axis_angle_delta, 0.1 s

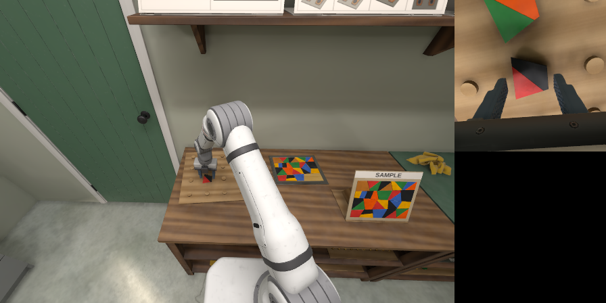R 580 279 822, 0 0 -100, -2 -100 0, 58. Base. Camera 6 153 1568, 72 2 -70, 3 -100 0

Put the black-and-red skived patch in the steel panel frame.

position: 0.0 0.0 -1.4; gripper: 4.3
base: 0.0 0.0 0.0
